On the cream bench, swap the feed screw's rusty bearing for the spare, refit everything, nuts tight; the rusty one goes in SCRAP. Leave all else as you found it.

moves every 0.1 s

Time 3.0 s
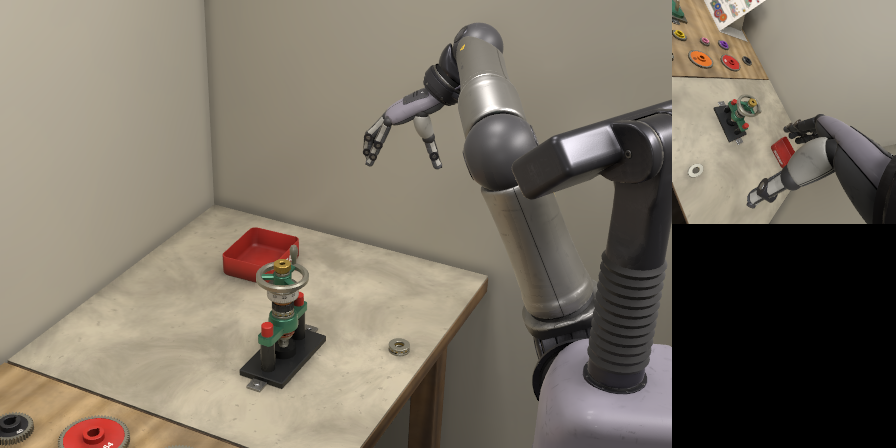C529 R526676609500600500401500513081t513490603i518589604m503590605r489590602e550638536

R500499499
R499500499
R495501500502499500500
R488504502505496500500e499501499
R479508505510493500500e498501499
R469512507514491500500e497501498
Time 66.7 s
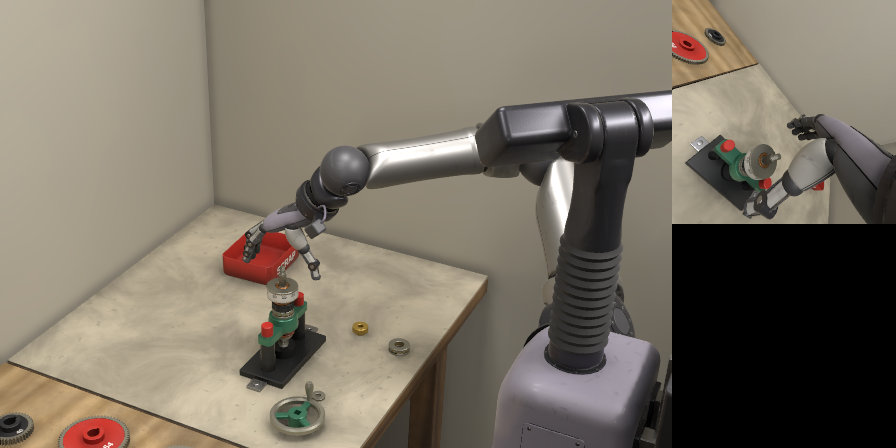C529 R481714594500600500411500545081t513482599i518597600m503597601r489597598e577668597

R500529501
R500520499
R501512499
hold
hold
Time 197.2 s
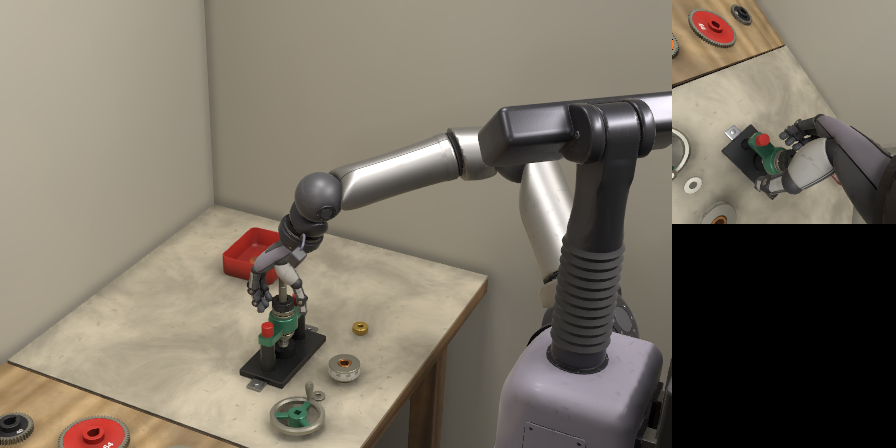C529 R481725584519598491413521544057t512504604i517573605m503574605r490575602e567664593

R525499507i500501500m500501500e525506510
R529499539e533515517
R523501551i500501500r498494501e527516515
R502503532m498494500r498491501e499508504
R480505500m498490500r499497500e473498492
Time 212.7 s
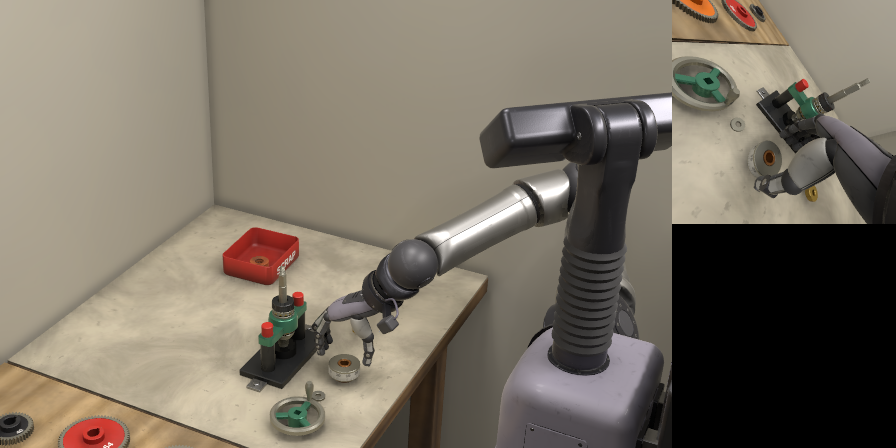C529 R505745582500600500409500541060t513503604i518576606m504576605r490576602e594683603

R500519499
R500512499
hold
hold
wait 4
R499500500
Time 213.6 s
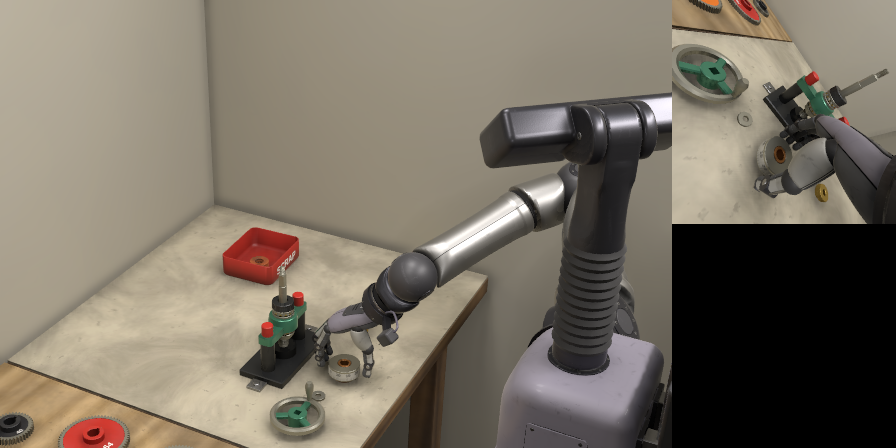C529 R505749582500600500409500541060t513503604i518576606m504576605r490576602e593684604

hold
hold
hold
Rt500505500i500497499m500495500r500496500
Rt500513500i500489499m500488500r500488500
Rt500513500i500488500m500488500r500488500
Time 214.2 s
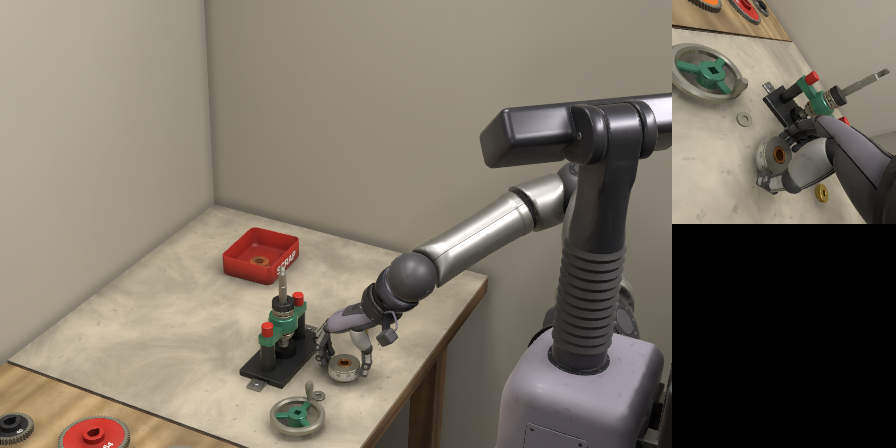C529 R505749583500600500409500541046t513510604i518569605m504569605r490569602e593684604

Rt500507500i500492500r500492500
Rt500508499i499497500m500501500r500499500
Rt501521496i499490499m500498499
Rt502533491i499483497m500494498r500501500
Rm500492498
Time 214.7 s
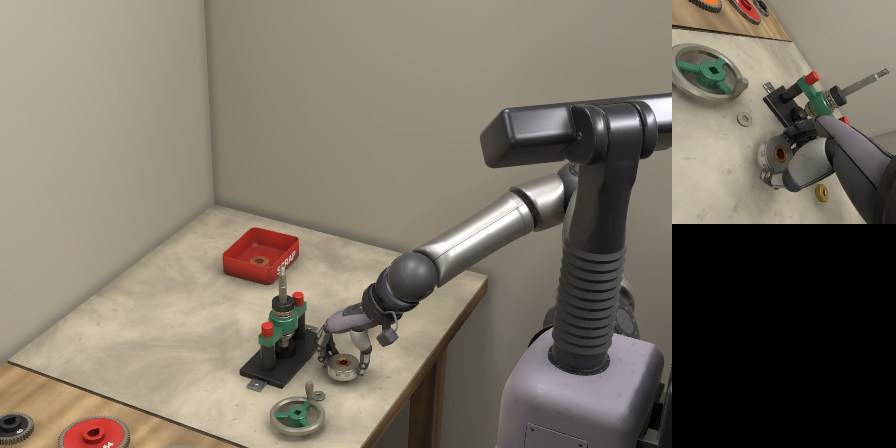C529 R505749582500600500409500541041t512514604i518568605m504568605r490565602e593684604

Rt503533490i499478496m500488498r500496500
Ri499477495
hold
Ri500478495
R500498499
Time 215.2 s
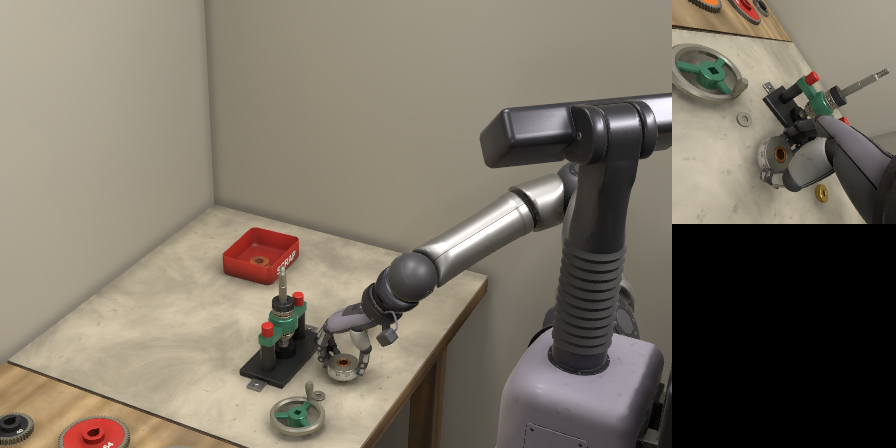C529 R505749583500600500409499541041t512514605i518567605m503567605r490561602e593684604

R500491499
R500482499
R499473499
R499467499500500500500e507496498
R497457500e506493497
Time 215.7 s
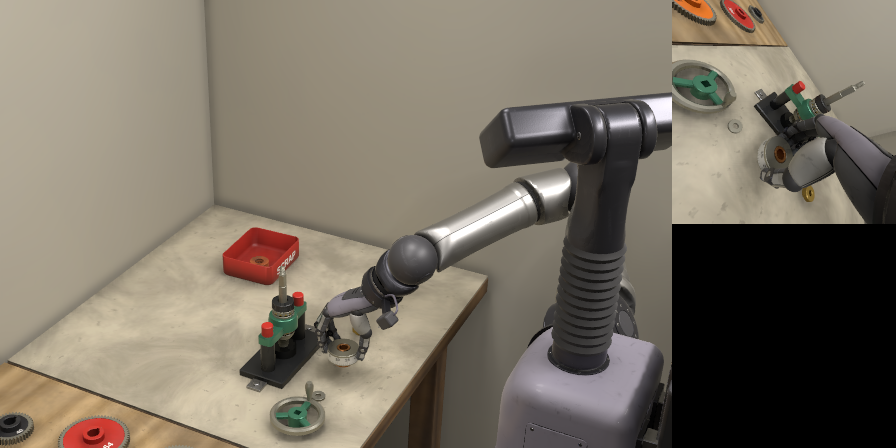C529 R505741583500600500409500541041t512514605i519567605m503567605r490561602e594683603

R495449501500501500500
R491441503
R487438505500502500500
R481438508
R475441511
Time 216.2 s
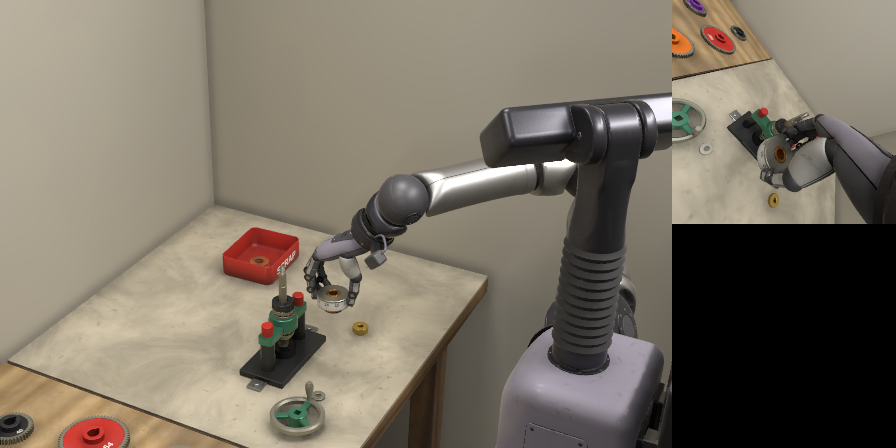C529 R500717585500600500410500543041t512514605i519567605m503567605r490561602e594675600

R470447513500501500500
R466456515500502500500t505533489
R465467516e470482491
R466478516
R471492513
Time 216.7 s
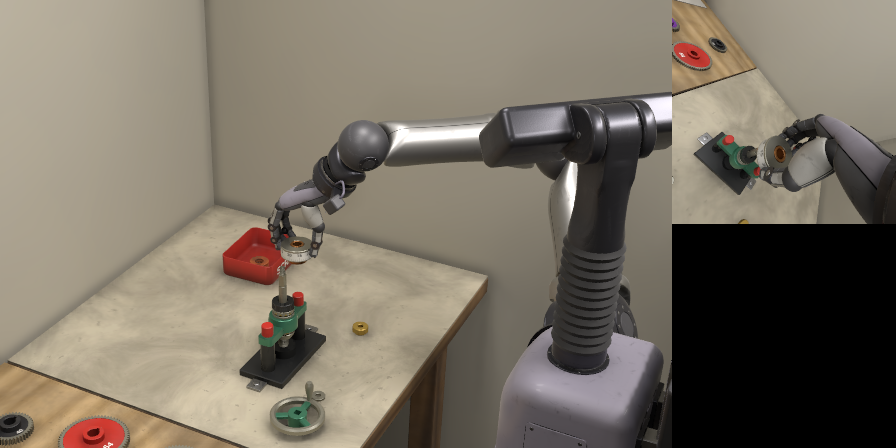C529 R486702592500600500411501545041t514514604i519567605m503567605r490561602e582665596

R477502510
R486505506
hold
hold
hold
R501498498501501500500
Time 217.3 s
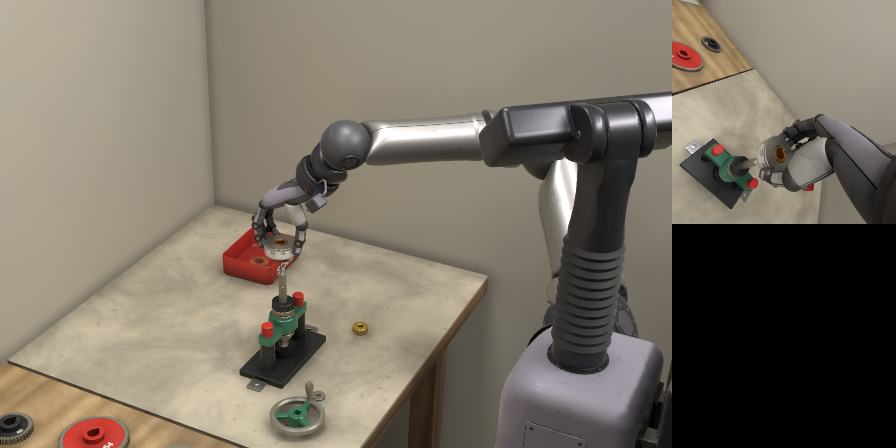C529 R481703595500600500411500545041t514514605i519567605m503567605r490561602e577664595

Rt502533489i498478495m501488497
hold
R500498499
hold
R500501499
R501507498
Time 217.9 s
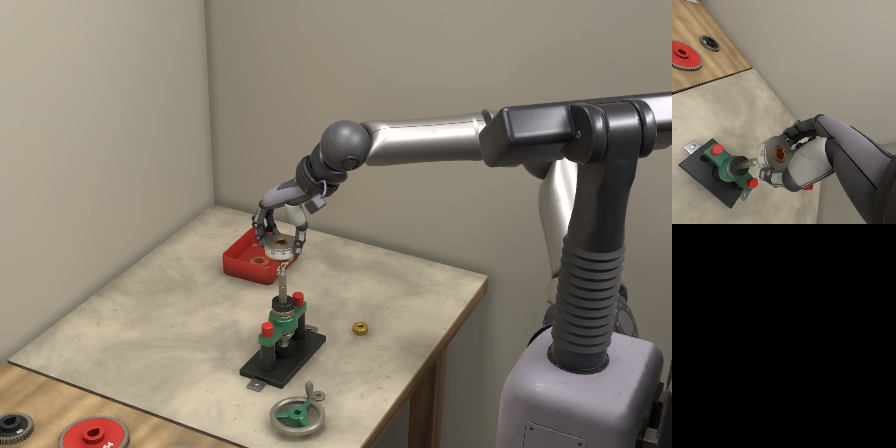C529 R481703595500600500411500545041t514514605i517567605m504567605r490561602e577664595

R502512498
R502516498
R501520498
R501526499
R500529499e499511506
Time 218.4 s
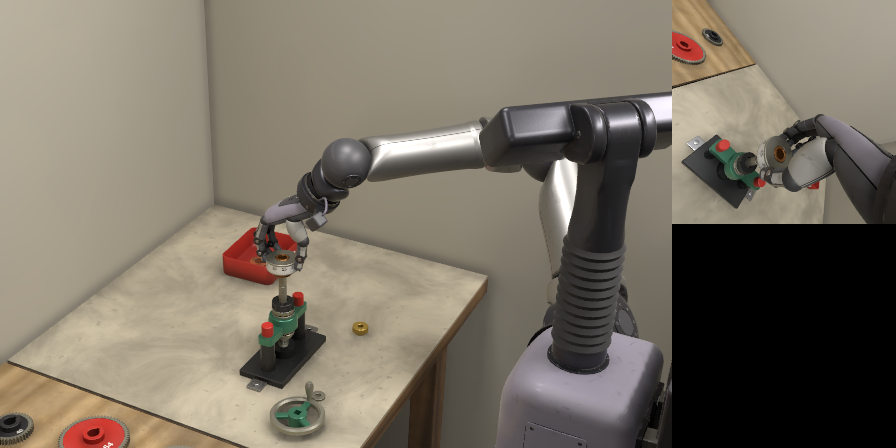C529 R482711594500600500411500545041t514514605i517567605m504567605r490561602e577665596

R500528499t501533489
R500524499
R501519499
R501512499
hold
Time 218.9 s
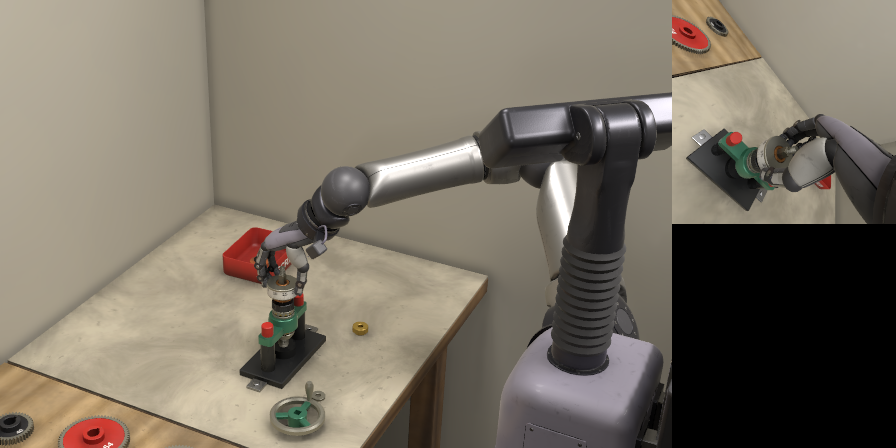C529 R482721594500600500411500545041t513514604i517567605m504567605r490561602e577669598

hold
hold
hold
R500500499t500517497i500489499m500494499
Rt500501500i500499500m500499500
Rt500499500i500502500m500502500r500502500
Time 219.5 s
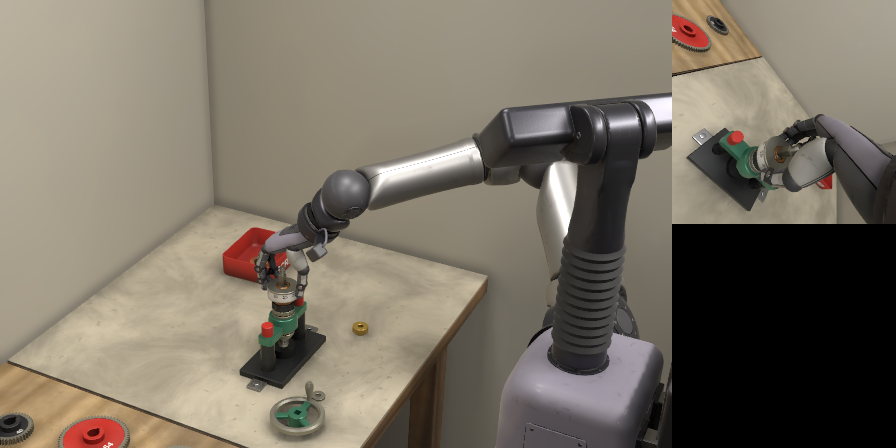C529 R482722594500600500411500545043t513512605i518568606m503568606r490561602e577669598

Rt500498500i500503500m500503500r500503500
Rt500497500i500504500m500504500r500505500
Rt500490499i500507500m500507500r500511500
Rt500484499i500514500m500515500r500518500
R500499499t500479498i500520496m500521498r500520500
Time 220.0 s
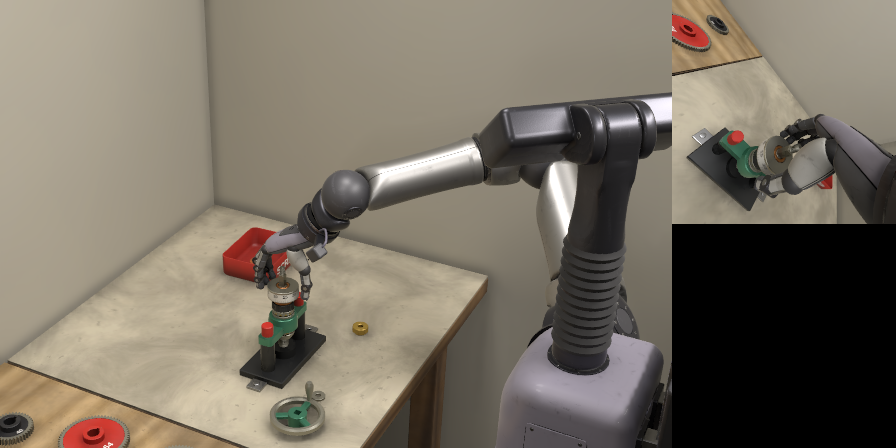C529 R482722594500600500411500545068t513500604i518581606m503580606r489576603e577669598

Rt500478495i500523492m500521495r500518497
Ri500514494m500514495r500517495
Ri500506497r500512496
Rm500502499
Rr500503499
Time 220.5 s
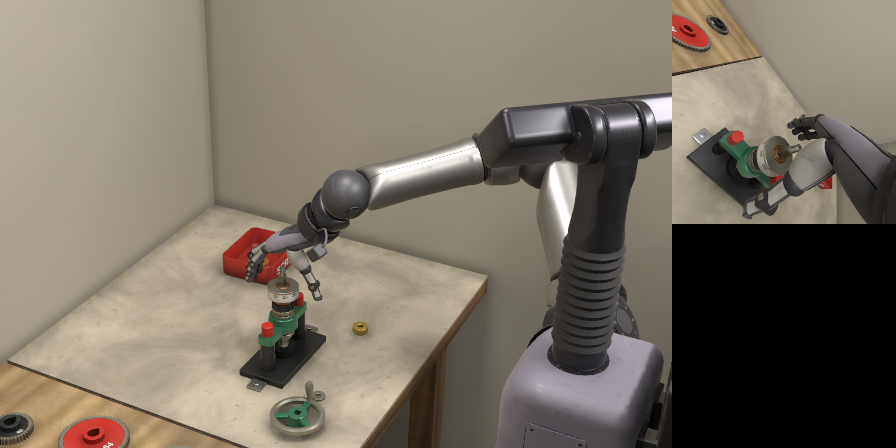C529 R482722594500600500411500545081t513482600i518597600m503597601r489597598e577669598

hold
R500494499
R500483499
R500472498
R501466496
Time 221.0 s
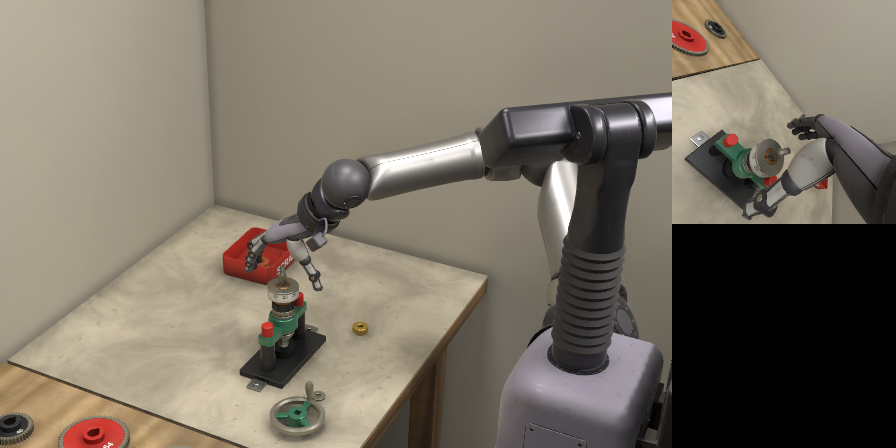C529 R482716594500600500411500546081t513481599i518597600m503597601r489598598e577668597

R502470485
R504483469
R507498453e497490493
R508511443
R509520440
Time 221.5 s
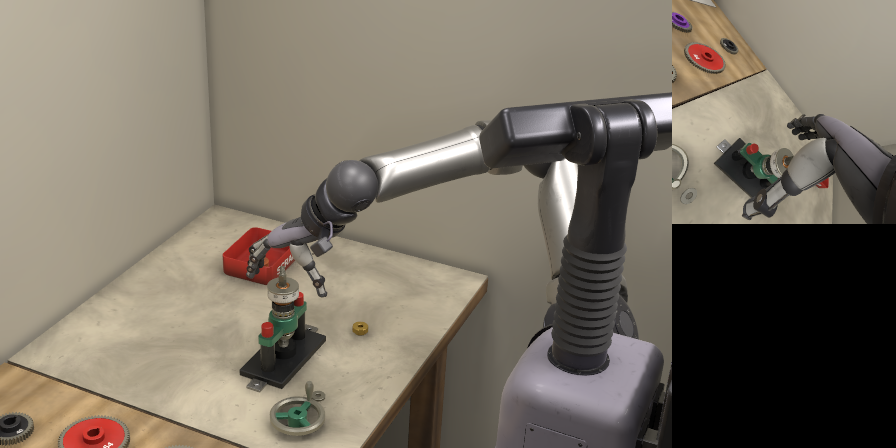C529 R484713579500600501411500546081t513481599i518597600m503597601r489598598e577663594

R509528441
R508534445
R507538452e476495491
R506540461
R505539471
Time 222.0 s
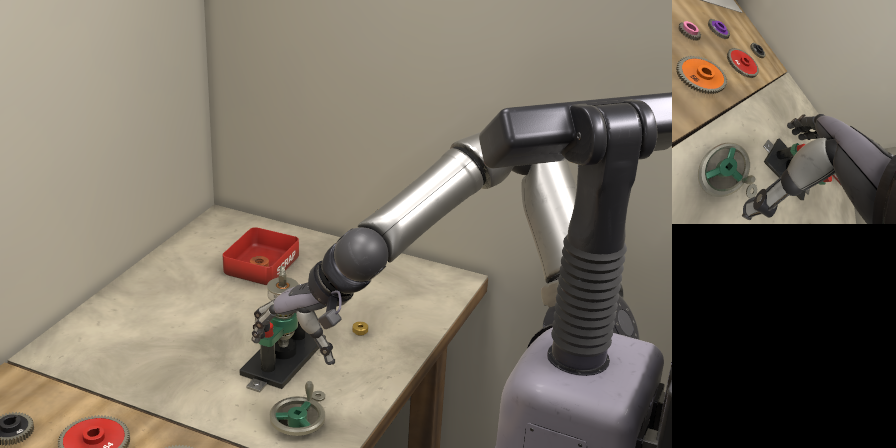C529 R487728559500600501411500546081t513481599i518597600m503597601r489598598e568659589

R503536480
R502532487
R501524493
R501514497
R500506498
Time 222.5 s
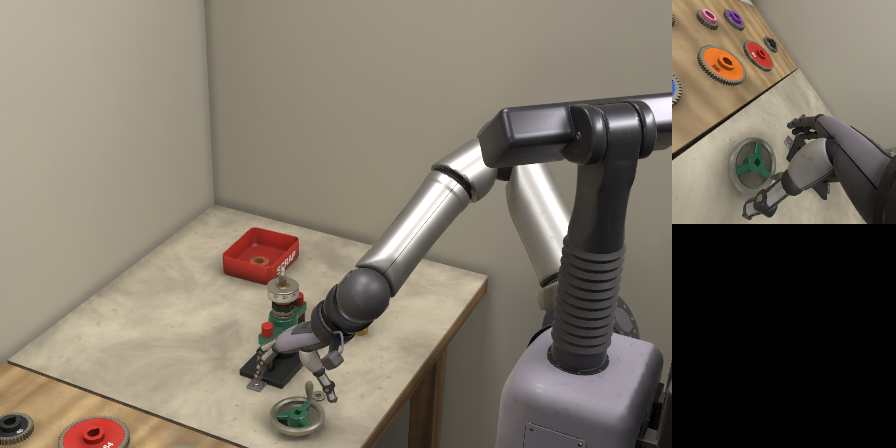C529 R488739555500600500411500545081t513481599i518597600m503597601r489598598e561660588

hold
hold
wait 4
R500509499
R501519499500501500500
R501526498
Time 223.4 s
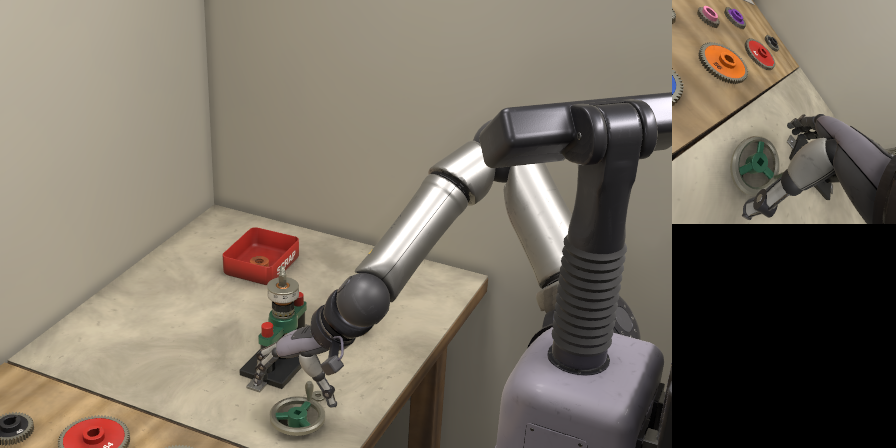C529 R488741555500600500411500546081t513481599i518597600m503597601r489598598e559661588

R501527498
R500523498
R500519499
R500512499
hold
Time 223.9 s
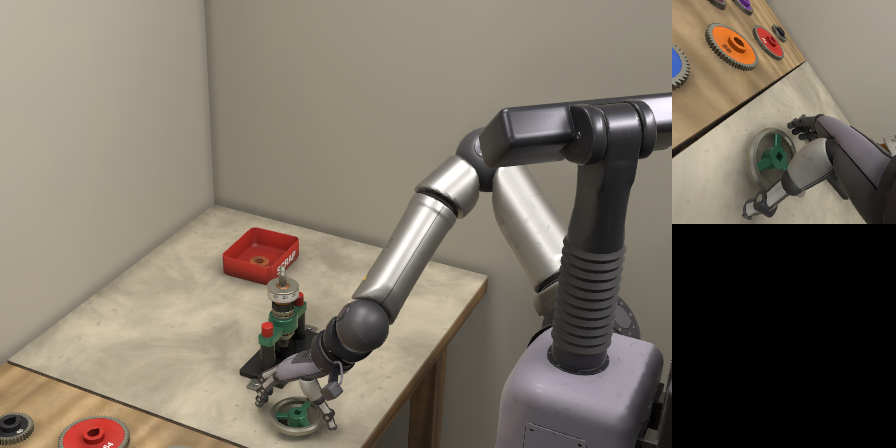C529 R488751554500600500411500546081t513481599i518597600m503597601r489598598e554665588

hold
hold
hold
Rt500509504i500492504m500492504r500492504
Rt500512505i500489505m500488504r500488504
Rt500514505i500489505m500488504r500488504
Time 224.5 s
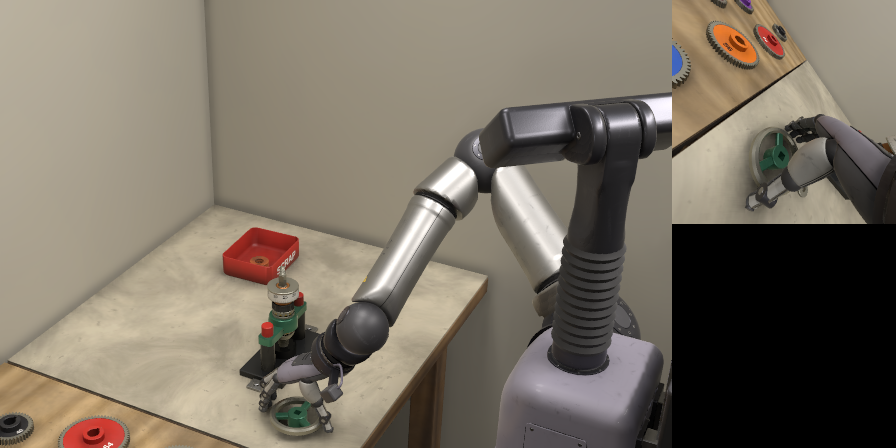C529 R488751554500600500411500546081t513489603i518589604m503589604r489589601e553665588

Rt500512502i500491502m500490501r500490501
Rt500499500i500492501m500489500r500493500
Rt500494498i500497501m500499500r500494500
Rt500514502i500490502m500496501
Rt501541501i499481502m500493501
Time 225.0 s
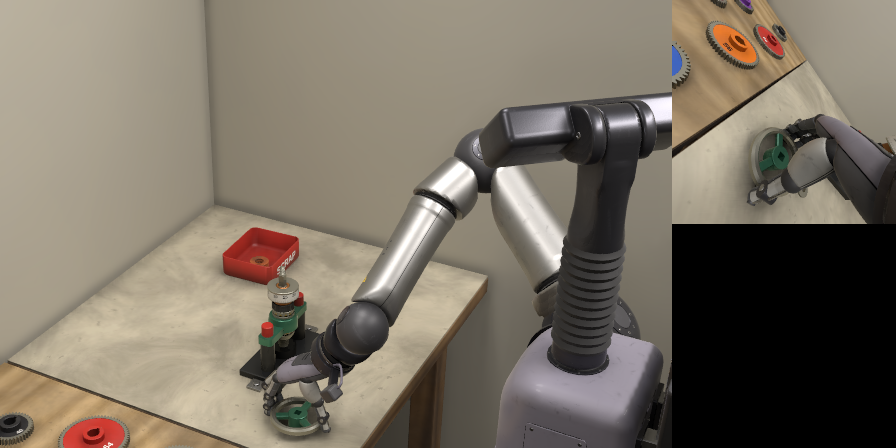C529 R488751554500600500411500546076t513493604i518581606m503582605r489579602e554665588

Rt502554495i499469499m500485500
Ri499467499m500483499
R500500500t503553493i499462495m501478497r500491500
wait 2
Rr501492500
R500499499
R500494499
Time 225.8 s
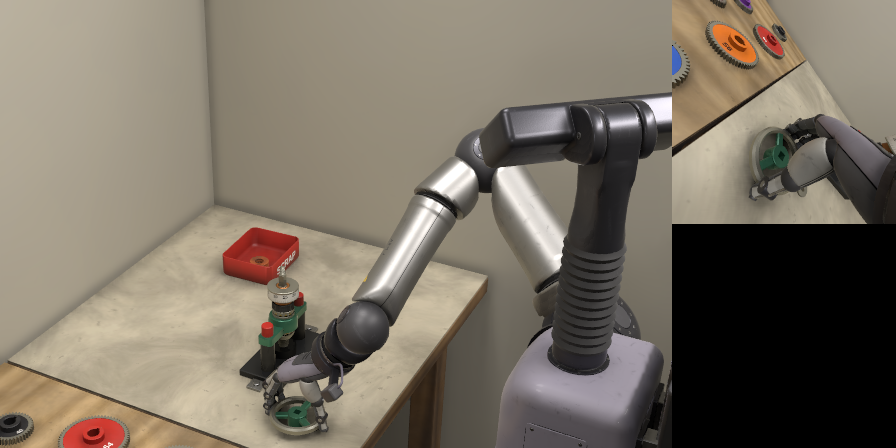C529 R488751555500600500411500546073t513495605i518580605m503581605r489577602e554665588

R500488499e507497502
R500480499
R500474499
R499465501
R499457505
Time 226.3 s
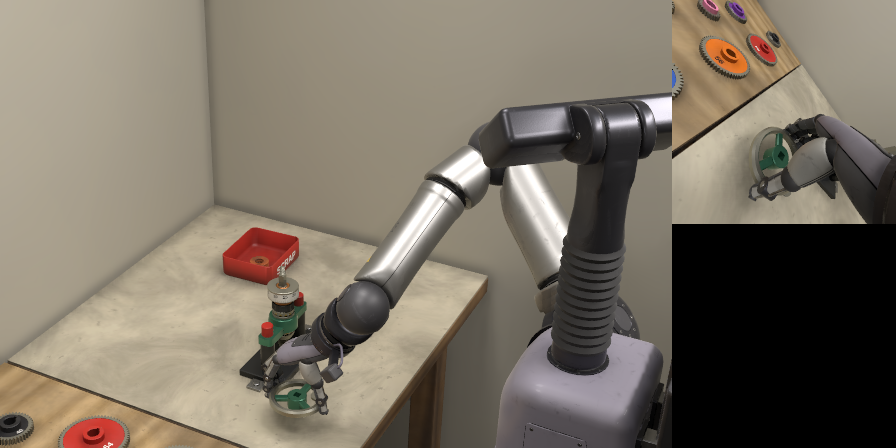C529 R488742555500600500411500546073t513495605i518580605m503581605r489576602e558662588

R498448512
R497444519e533491506
R495443528
R494446535
R493451542500499500500
